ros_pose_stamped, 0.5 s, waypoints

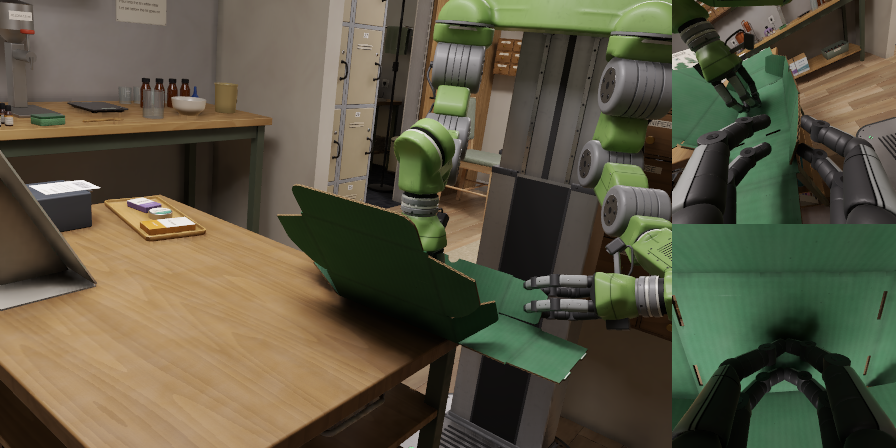R 557 53 876, 0 7 -100, -6 100 7, 0, tips 19 -3 145, 18 6 146, -18 4 146, -18 -5 145. L 451 221 908, 13 -93 -34, -90 3 -44, 31, tips 19 24 146, 18 -23 146, -18 -22 146, -18 23 146. Base. Camera 1355 527 1277, -74 -61 -30, -65 75 9
right_pose: {position: {x: 0.5571, y: 0.0532, z: 0.8763}, orientation: {x: -0.029, y: 0.999, z: 0.034, w: 0.001}}
right_gripper: {position: 0.0000}
right_thumb: {thumb_x: 0.0187, thumb_y: -0.0028, thumb_z: 0.1451}
right_index: {index_x: 0.0184, index_y: 0.0065, index_z: 0.1458}
right_middle: {middle_x: -0.0184, middle_y: 0.0044, middle_z: 0.1456}
right_ring: {ring_x: -0.0184, ring_y: -0.0052, ring_z: 0.1453}
left_pose: {position: {x: 0.4515, y: 0.2208, z: 0.9083}, orientation: {x: 0.470, y: -0.669, z: 0.512, w: 0.264}}
left_gripper: {position: 0.0309}
left_thumb: {thumb_x: 0.0187, thumb_y: 0.0241, thumb_z: 0.1462}
left_index: {index_x: 0.0184, index_y: -0.0228, index_z: 0.1461}
left_middle: {middle_x: -0.0184, middle_y: -0.0224, middle_z: 0.1463}
left_ring: {ring_x: -0.0184, ring_y: 0.0226, ring_z: 0.1463}
base: {forward: 0.0000, left: 0.0000, turn_left: 0.000}

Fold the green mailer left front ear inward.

right_pose: {position: {x: 0.5551, y: 0.0524, z: 0.8582}, orientation: {x: -0.026, y: 0.999, z: 0.031, w: -0.004}}
right_thumb: {thumb_x: 0.0187, thumb_y: 0.0189, thumb_z: 0.1321}
right_index: {index_x: 0.0184, index_y: -0.0277, index_z: 0.1246}
right_middle: {middle_x: -0.0184, middle_y: -0.0275, middle_z: 0.1247}
right_ring: {ring_x: -0.0184, ring_y: 0.0253, ring_z: 0.1254}
left_pose: {position: {x: 0.4997, y: 0.1940, z: 0.9170}, orientation: {x: 0.528, y: -0.625, z: 0.488, w: 0.305}}
left_gripper: {position: 0.0000}
left_thumb: {thumb_x: 0.0187, thumb_y: 0.0030, thumb_z: 0.1380}
left_index: {index_x: 0.0184, index_y: 0.0043, index_z: 0.1344}
left_middle: {middle_x: -0.0184, middle_y: 0.0047, middle_z: 0.1346}
left_ring: {ring_x: -0.0184, ring_y: -0.0045, ring_z: 0.1346}
base: {forward: -0.0001, left: 0.0000, turn_left: 0.000}
